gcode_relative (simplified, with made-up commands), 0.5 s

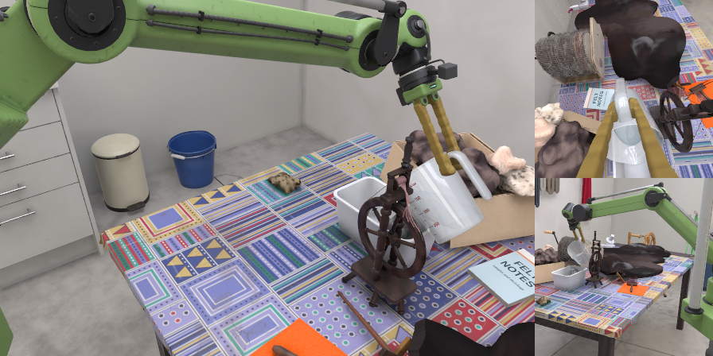R 886 516 1052, 44 -40 -80, -65 -76 2, 18. Camera 694 -264 1494, -17 83 -53, 98 18 -2

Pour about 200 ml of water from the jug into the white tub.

G91 G1 X-6.0 Y5.2 Z-5.8 A-2.7 B-3.6 C0.1 S0.1
